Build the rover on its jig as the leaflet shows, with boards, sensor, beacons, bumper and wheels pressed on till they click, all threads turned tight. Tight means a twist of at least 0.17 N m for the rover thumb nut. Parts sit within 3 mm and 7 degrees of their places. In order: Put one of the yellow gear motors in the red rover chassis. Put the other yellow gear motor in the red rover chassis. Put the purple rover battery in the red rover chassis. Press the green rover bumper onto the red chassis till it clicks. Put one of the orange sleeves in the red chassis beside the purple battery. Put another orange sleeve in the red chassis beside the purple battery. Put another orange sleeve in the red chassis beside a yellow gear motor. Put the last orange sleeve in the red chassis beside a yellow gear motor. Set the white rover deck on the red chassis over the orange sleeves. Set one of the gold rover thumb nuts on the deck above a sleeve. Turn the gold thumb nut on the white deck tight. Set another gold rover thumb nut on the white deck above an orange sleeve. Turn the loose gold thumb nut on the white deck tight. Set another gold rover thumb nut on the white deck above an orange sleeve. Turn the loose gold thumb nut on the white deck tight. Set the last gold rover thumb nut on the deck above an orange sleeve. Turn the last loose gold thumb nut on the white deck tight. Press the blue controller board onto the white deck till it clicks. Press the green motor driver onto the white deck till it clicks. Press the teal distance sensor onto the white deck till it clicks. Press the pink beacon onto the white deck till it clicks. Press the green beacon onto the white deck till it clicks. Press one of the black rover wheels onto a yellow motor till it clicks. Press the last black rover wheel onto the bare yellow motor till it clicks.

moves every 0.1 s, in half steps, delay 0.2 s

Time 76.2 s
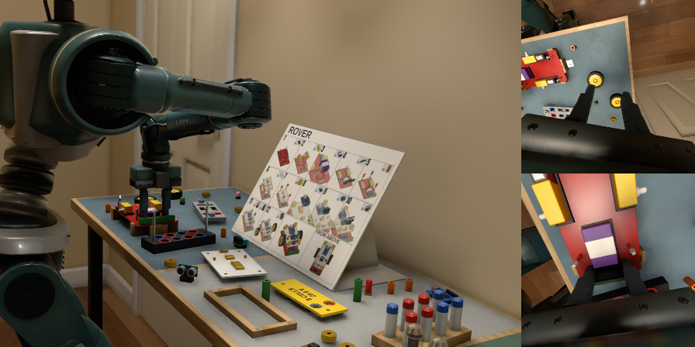C512 R445615628500600499587501549041e498538580 L412570700500600500491500600041e339527694

R505506507
R507506508
R506504505
R507506503
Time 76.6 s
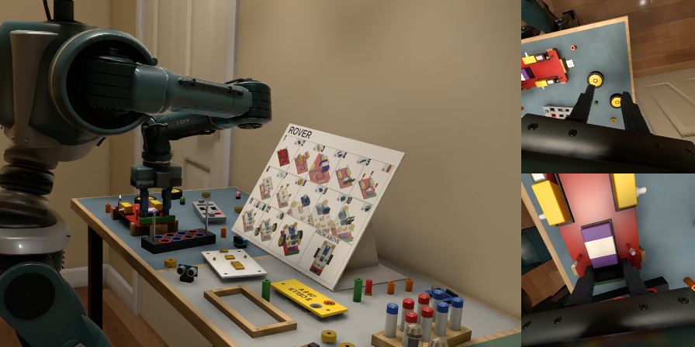C512 R445615629499600499587501549041e498539579 L412570700500600500491500600041e339527694

R509506502
R507506501
R508506499
R511506496
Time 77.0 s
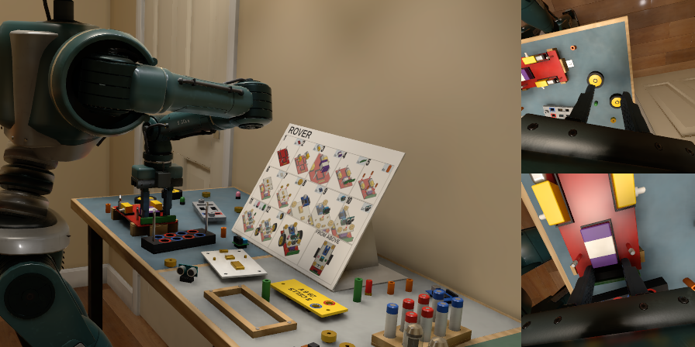C512 R445615629498600500587502549041e499539579 L412570700500600500491500600041e339527694

R509506495
R509506495
R508506493
R506508492
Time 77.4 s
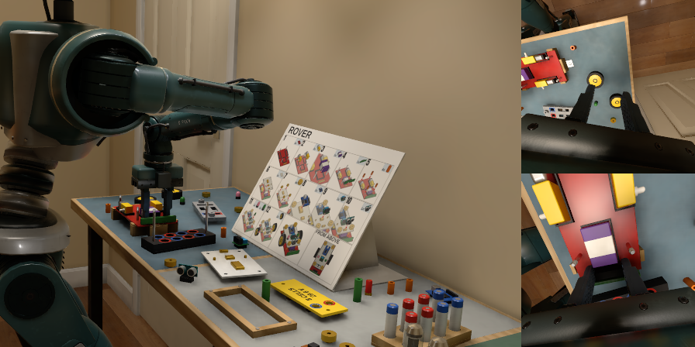C512 R445614628498600500587502549041e499539578 L412570700500600500491500600041e339527694

R505508491
R503508490
R502508488
R499508489
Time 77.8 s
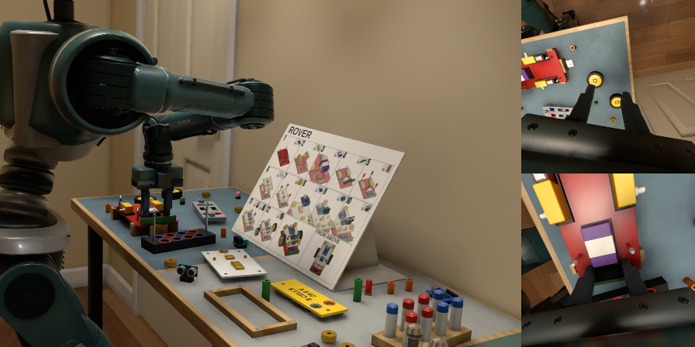C512 R446614628498600501587501549041e499538578 L412570700500600500491500600041e339527694

R496508489
R496508492
R498508496
R498506499
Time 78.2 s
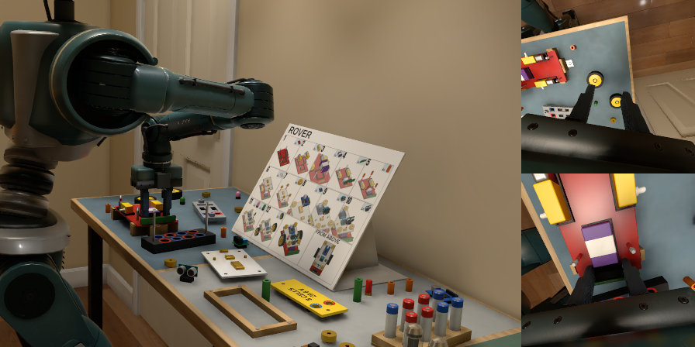C512 R445614628499600501587500549041e499538578 L412570700500600500491500600041e339527694

R500506500
R499508502
R499506502
hold
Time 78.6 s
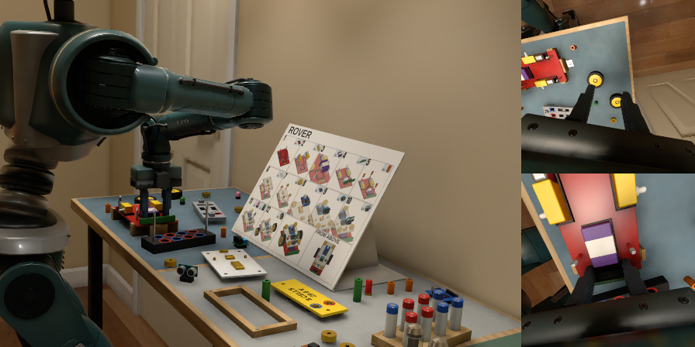C512 R445615628499600500587501549041e499538579 L412570700500600500491500600041e339527694

hold
R499506502
R497506503
R496506505
R498506506
hold
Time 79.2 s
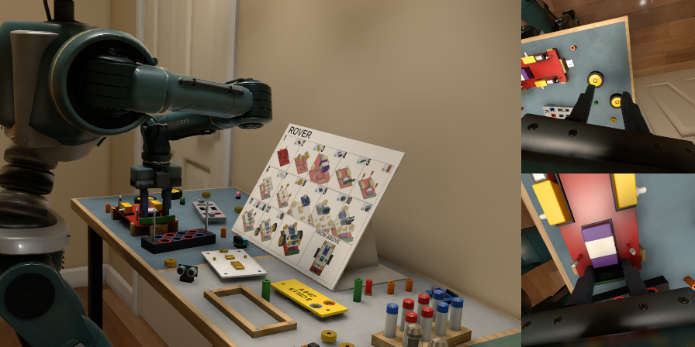C512 R445615628499600500587501549041e498538579 L412570700500600500491500600041e339527694

R498506506
R499506507
R501504508502498501500
R501506511
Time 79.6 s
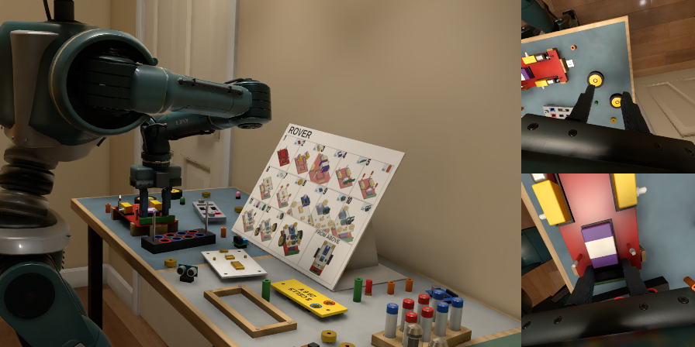C512 R445615628499600499587501549041e498538580 L412570700500600500491500600041e339527694

R503504513
R500500500500500500500
hold
hold
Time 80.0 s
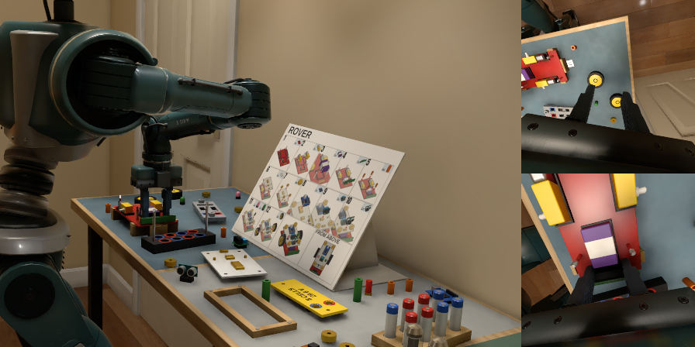C512 R445615629499600498587501550041e498538580 L412570700500600500491500600041e339527694

hold
hold
R499502502503500500500
hold
R499506502503500500500
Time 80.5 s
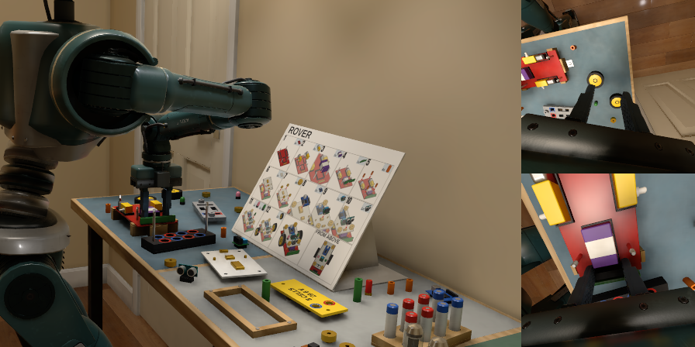C512 R445614629499600498587501550041e498538580 L412570700500600500491500600041e339528694

R499512502
hold
hold
R499518502
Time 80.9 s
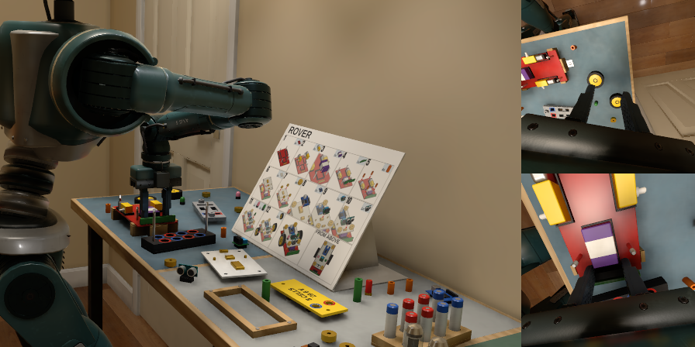C512 R445615629500600500587500550041e498538580 L412570700500600500491500600041e339527694

R499524502
R499530502
R499534502
R499536502
R500532500
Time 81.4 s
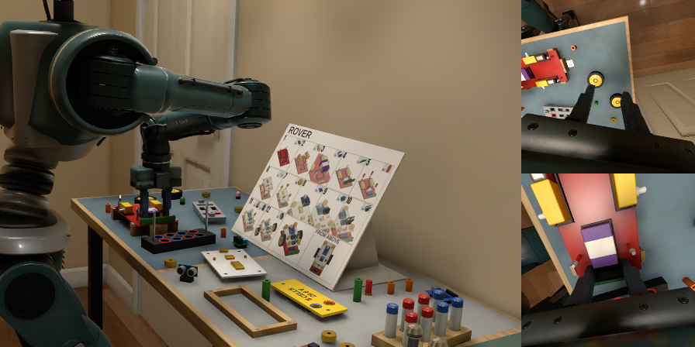C512 R445615629500600500587500550041e498538580 L412570699500600500491500600041e339527694

R500518500502502501500
R500504500
R499498502
R499496502
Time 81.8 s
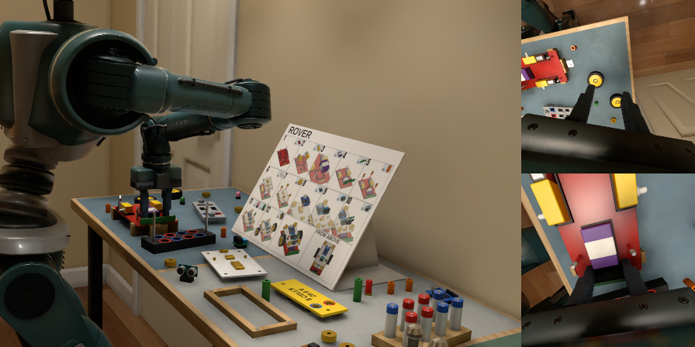C512 R445615629500600500587500550042e498539579 L412570700500600500491500600041e339527694

hold
hold
hold
hold
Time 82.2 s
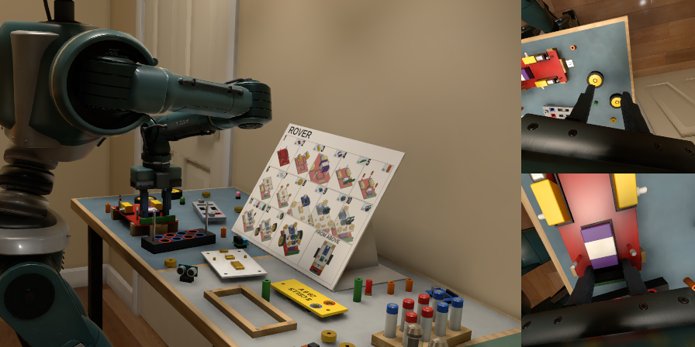C512 R445615629500600500587500549041e498538579 L412570700500600500491500600041e339528694

R500500500502500501510
R500500500502500501508
hold
hold
R500498500
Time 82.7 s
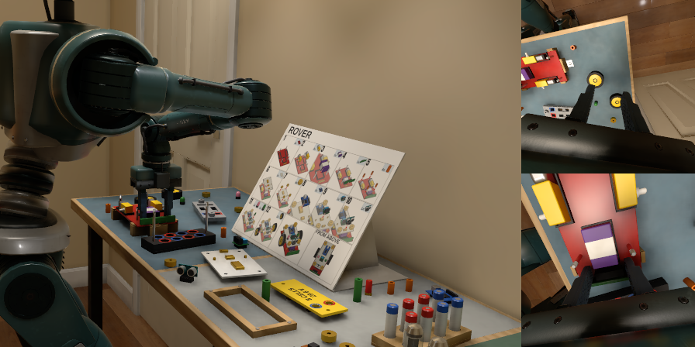C512 R445615629499600500587500549049e498538579 L412570700500600500491500600041e339527694

R500484500
R500470500
R500464500
R500468500
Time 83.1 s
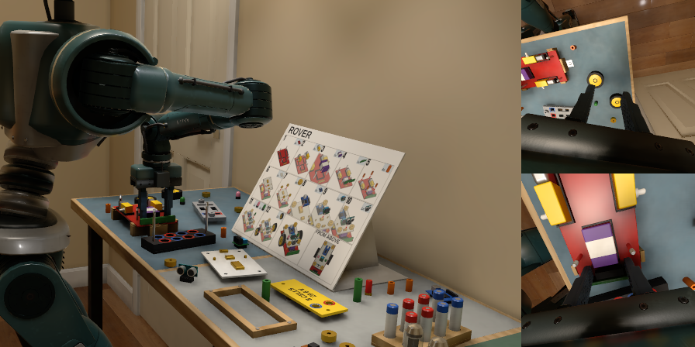C512 R445613629499600500587501549049e499538579 L412570700500600500491500600041e339527694

R500482500
hold
R500500500
hold
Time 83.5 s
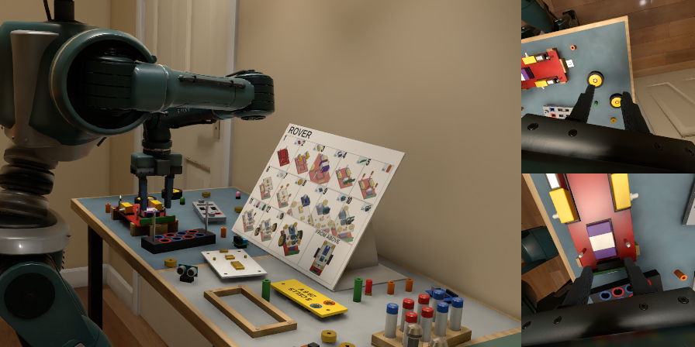C512 R445607629499600500587500549049e499534579 L412570700500600500491500600041e339527694

R501496498
R508472493
R517442485500504500482
R531416474500510500500
R545400464500516500500
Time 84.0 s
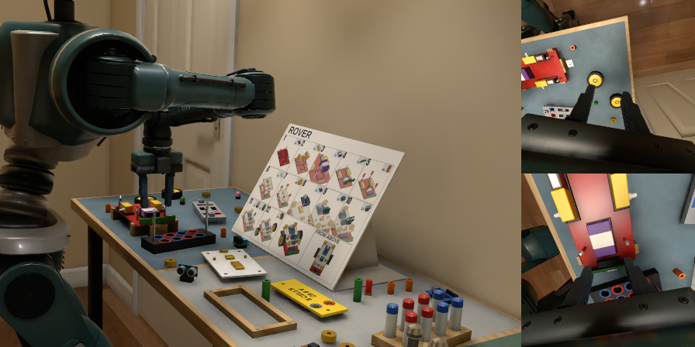C512 R446605628499600500587501549049e500533578 L412570700500600500491500600041e339527694

R561400457500528500500
R575410452497538500500
R587424447497550500500
R595438443498558499500
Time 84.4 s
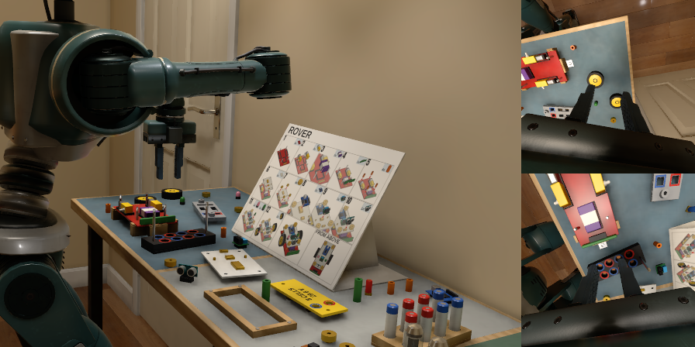C512 R457582620499600501594500534031e509519562 L412570700500600500491500600041e339527694

R600452440497566500500
R603458436496572502500
R604464432493578502500
R600468427490582502500
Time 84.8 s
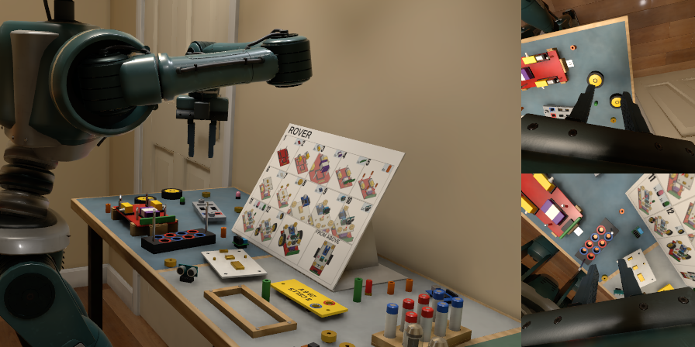C512 R478570607499600500599501489031e515514538 L412570700500600500491500600041e339527694

R596472426489584504500e494488405
R593476423489586507500e488488413
R587478424491586508500
R584482424491586511500
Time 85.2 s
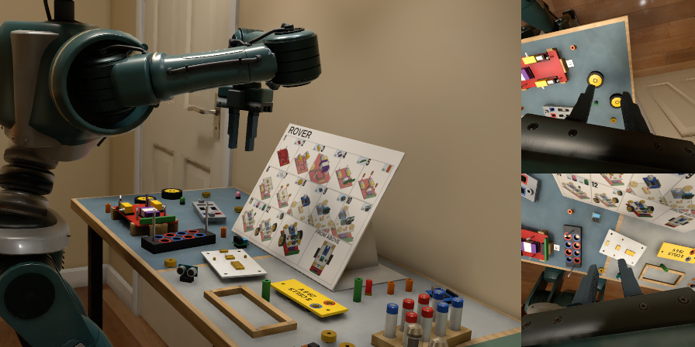C512 R497563594495600496580501440031e515512522 L412570700500600500491500600041e339527694

R585488427493588512500
R585492430496588512500
R590498434498586512500
R593502436500586510500e481508454
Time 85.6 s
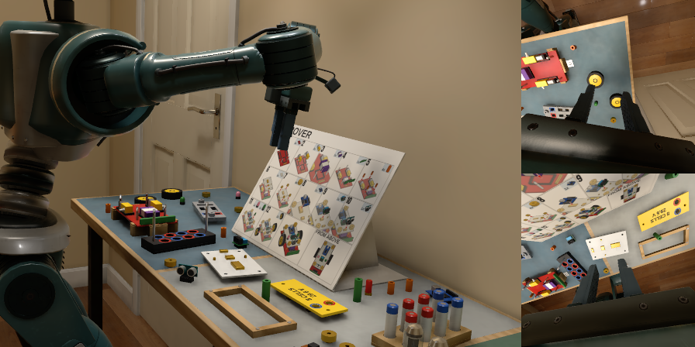C512 R515559578484599496526501403031e511513506 L412570700500600500491500600041e339527694

R599510441501588508500e483506463
R604514445503588505500
R608522446502586504500
R611528448502586501500
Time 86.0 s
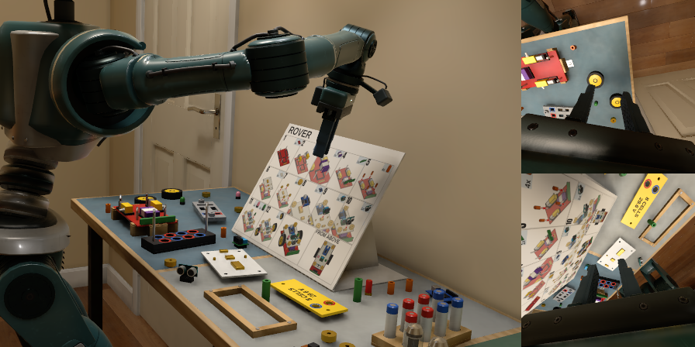C512 R536560564477597510461500408031e507515496 L412570700500600500491500600041e339528694

R612544457503584500500
R607560466503580500500
R593584480501568498500
R576602492501556498500
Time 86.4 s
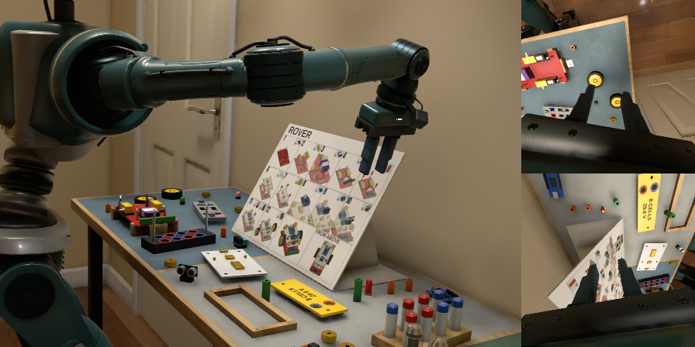C512 R562568552487596526410500457031e508520495 L412570700500600500491500600041e339527694

R555616506501542498500e518538535
R539620516500528497500
R523618526500518497500
R512610530501510498500
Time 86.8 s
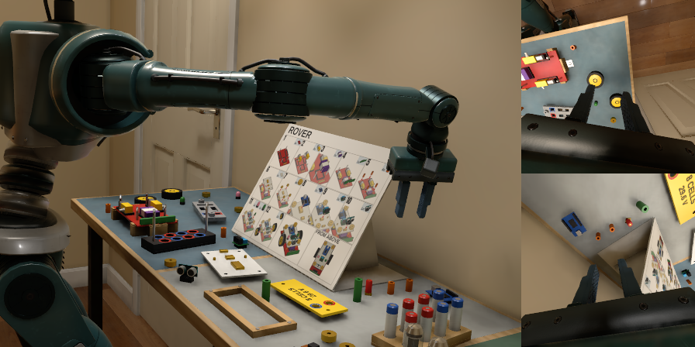C512 R576586550497595529400499492031e511526500 L412570700500600500491500600041e339528694

R504590527
R502564520500500497500
R500534513
hold
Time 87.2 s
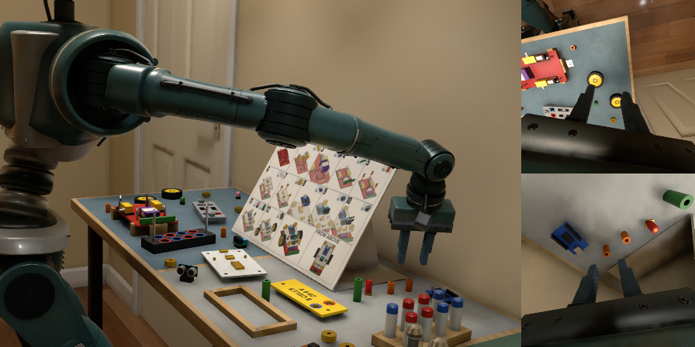C512 R579609554500595530400499501031e513537509 L412570700500600500491500600041e339528694

R499500502500500500500
hold
R500502500
R501516498
R500532500
